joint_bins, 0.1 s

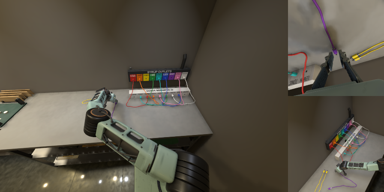R joints -62 84 -58 57 52 39 28, 681 378 44, 50 -7 -86, 14 99 0, 23. Torso joints 416. Base. Head -4 44. Camera 2 129 756, 72 -5 -69, -7 -100 0

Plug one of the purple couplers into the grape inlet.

129 130 129 127 128 127 129 43 128 128 128 128 128 128
